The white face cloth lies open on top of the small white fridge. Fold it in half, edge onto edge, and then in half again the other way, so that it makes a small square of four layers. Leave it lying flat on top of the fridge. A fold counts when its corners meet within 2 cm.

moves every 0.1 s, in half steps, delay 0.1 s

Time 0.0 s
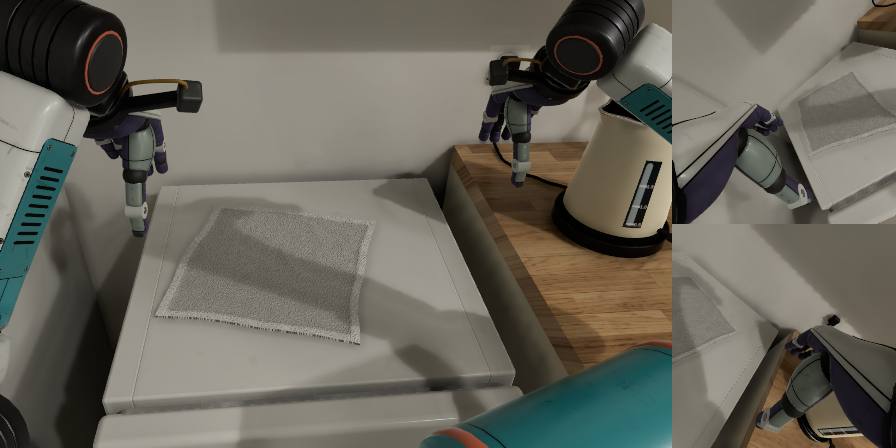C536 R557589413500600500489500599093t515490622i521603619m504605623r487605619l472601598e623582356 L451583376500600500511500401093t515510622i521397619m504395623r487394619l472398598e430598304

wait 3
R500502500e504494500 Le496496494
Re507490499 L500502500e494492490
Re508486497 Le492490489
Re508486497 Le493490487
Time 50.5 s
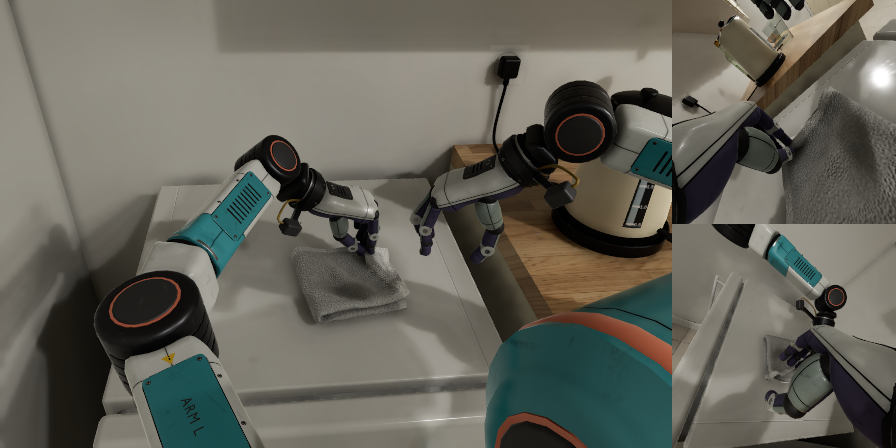C536 R540613392500600500404500528050t515515622i521580623m504580623r487580620l472582606e638582358 L514641428518597513404521480000t516454621i521440622m503448624r487449619l472447607e460602343

hold
hold
hold
hold
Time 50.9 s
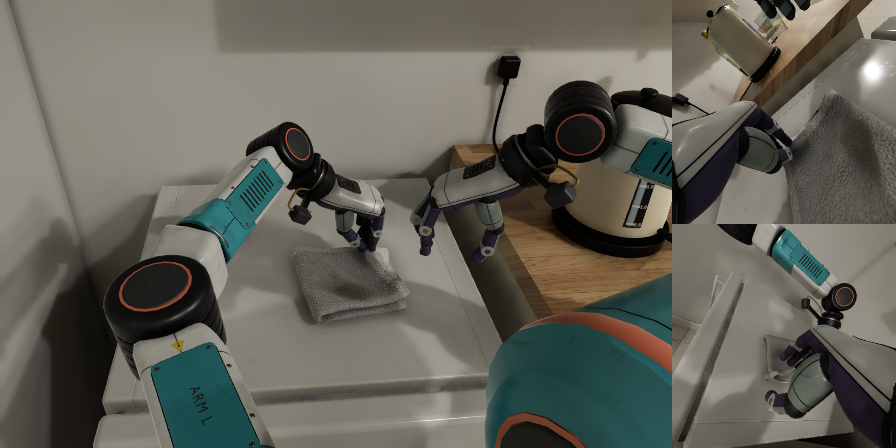C536 R540613392500600500404500528050t515515622i521580623m504580623r487580620l472582606e638582358 L514640428512599511403514480000t516454621i521440622m503448624r487449619l472447607e462600344

L506496501499500511500
L512496502495500522500
L517498502495500527500
L517502502495500527500e536468517
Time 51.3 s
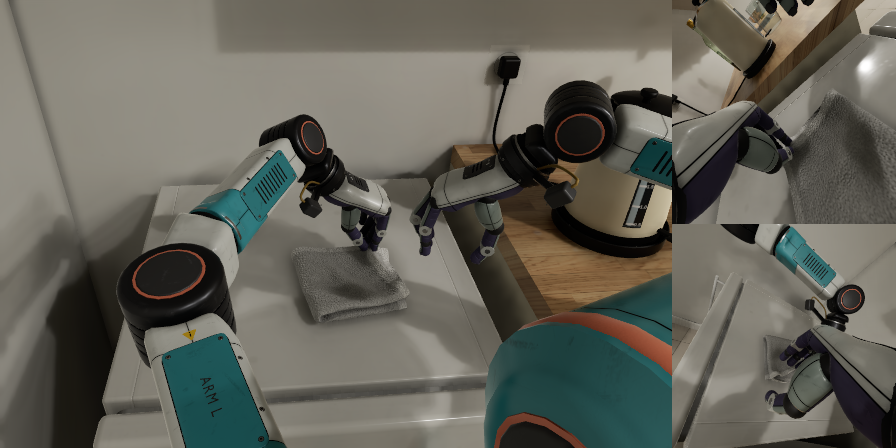C536 R540613392500600500404500528050t515515622i521580623m504580623r487580620l472582606e638582358 L516640428501600509402503480000t516454621i520440622m503448624r487449619l472447607e465597346

L514502503496500525500
L514504503495500522500
L512506502497500519500
L506502501497500514500
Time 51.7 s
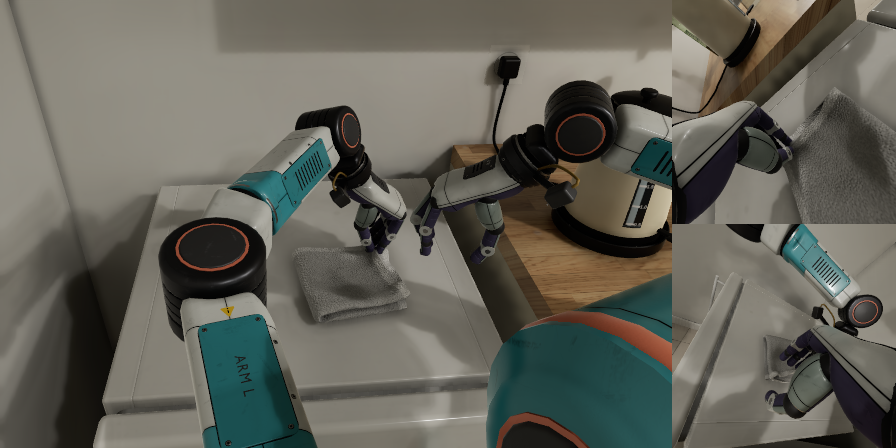C536 R540613392500600500404500528050t515515622i521580623m504580623r487580620l472582606e638582358 L518641429483598505403484480000t516454621i520440622m503448624r487449619l472447607e473592349

L503500499498500508500
hold
hold
hold
L506498501500500504500
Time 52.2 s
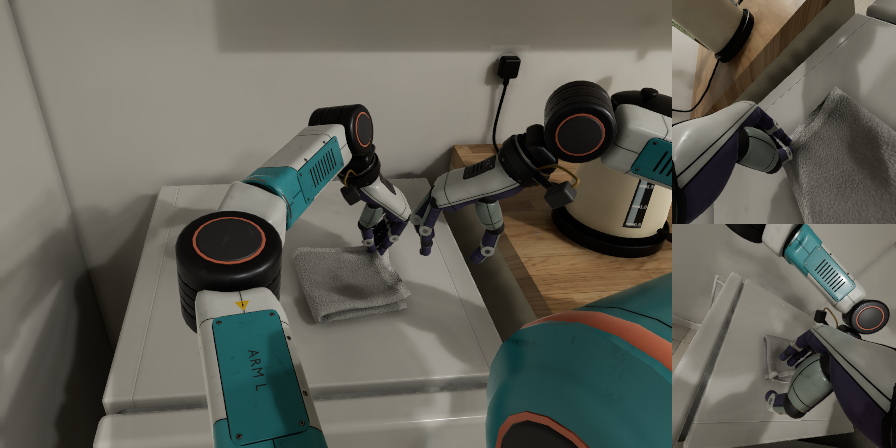C536 R540613392500600500404500528050t515515622i521580623m504580623r487580620l472582606e638582358 L519641429478597504404479480000t516454621i520440622m503448624r487449619l472447607e477590351

L512500502499500506500
L515500501498500508500
L513500500500500509500
L511498501499500506500
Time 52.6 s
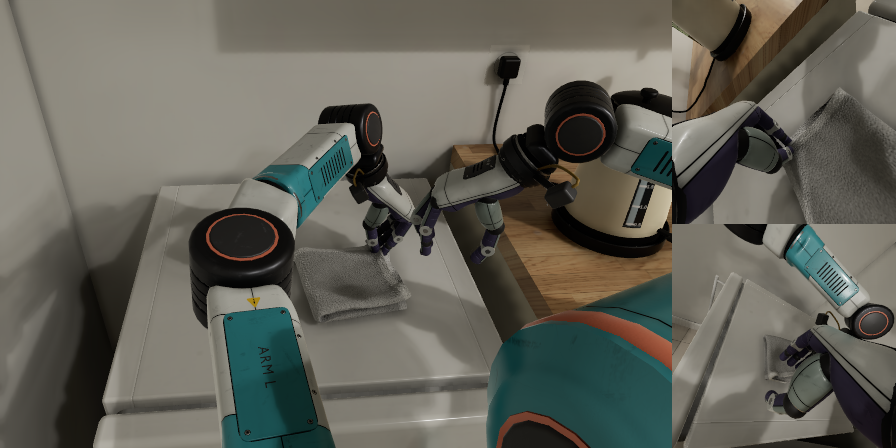C536 R540613392500600500404500528050t515515622i521580623m504580623r487580620l472582606e638582358 L520641429474596503405475481000t516454621i520440622m503448624r487449619l472447607e480590352

L508500502499500506500
L504500500
hold
hold
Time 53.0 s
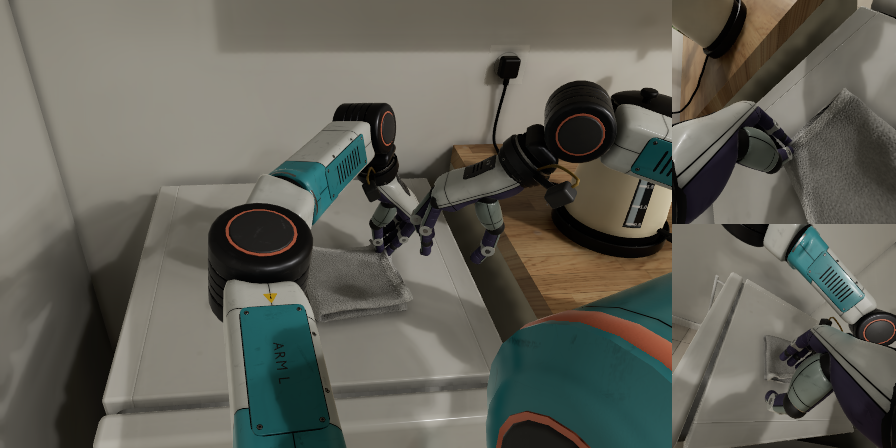C536 R540613392500600500404500528050t515515622i521580623m504580623r487580620l472582606e638582358 L522642430469595503406470481000t516454621i520440622m503448624r487449619l472447607e483589352

hold
L502498501
L504496500t501490494i500504499m501503498r500495501l499496501
L507496499t499508499i500495500m501490499r500490500l499489501
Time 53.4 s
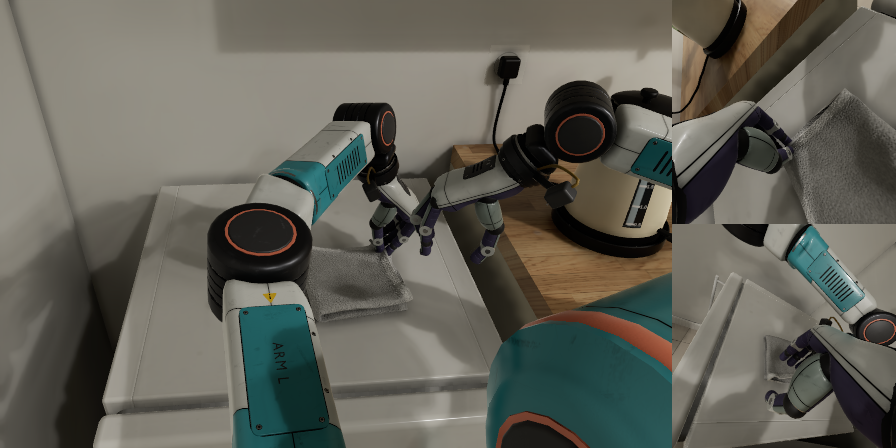C536 R540613392500600500404500528050t515515622i521580623m504580623r487580620l472582606e638582358 L522641430469595503406470481000t516454621i520440622m503448624r487449619l472447607e483589352

L507496499t499521501i500490501m501484500r500481500l500482501
L506494501t498524502i500489501m500485500l501485500
L506490501m500488499r500489500
L506486501t500507500i500497500m500494499l501496500
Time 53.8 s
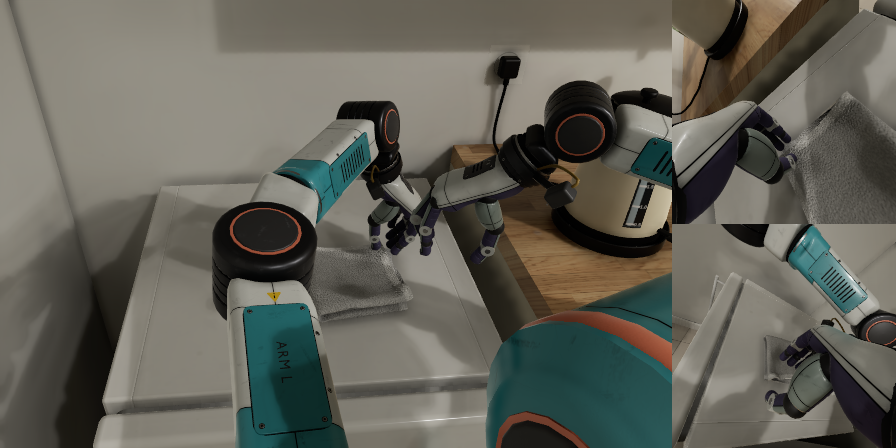C536 R540613392500600500404500528050t515515622i521580623m504580623r487580620l472582606e638582358 L524641430469595503406470481023t515470622i521431623m504434624r487432620l472431608e485589353

L504480500t500497500i500503500m500501500r500502500l500499500
L497460496500492496500t500499500i500501500m500499500r501500500l500499500
L488440489502484492500t500503500i500496500m500496500r500496500l500496499
L469428477504480488500t500509500i500491500m500491500r500491500l500492499e435460478
